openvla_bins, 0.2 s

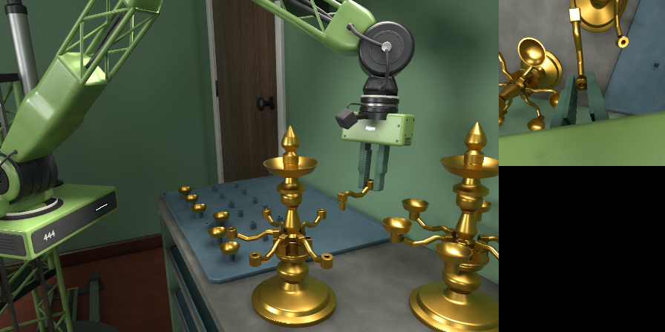R 217 45 690, -5 99 15, -74 -14 66, 17. Base. Camera 1170, -5 -97 -25

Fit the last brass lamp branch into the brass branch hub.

123 136 109 132 191 144 17 128 128 128
